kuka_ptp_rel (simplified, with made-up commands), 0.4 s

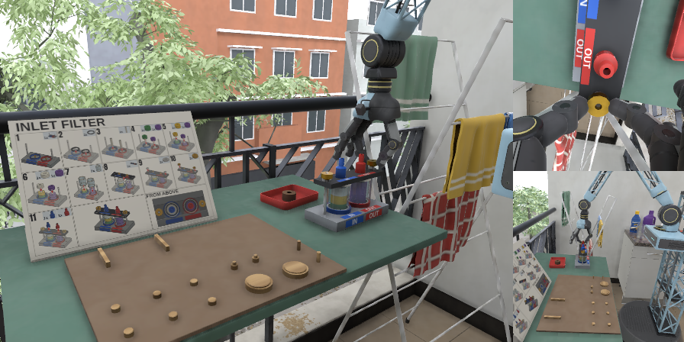R joints 10 36 3 114 -4 31 -17, 648 -79 150, -1 0 -100, 97 23 -1, 22, tips 0 -24 175, 30 97 176, 0 22 178, -30 95 176. Torso joints 586. Base. Camera -64 698 386, 83 -48 -27, -50 -87 2

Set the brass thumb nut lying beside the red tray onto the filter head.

PTP_REL {A1 0.00, A2 0.10, A3 -0.01, A4 -0.02, A5 -0.01, A6 -0.08, A7 0.00}
GRIP(26.7)
SET_thumb({thumb_x 0.0, thumb_y -13.5, thumb_z 4.2})
SET_middle({middle_x 0.0, middle_y 19.1, middle_z 6.5})
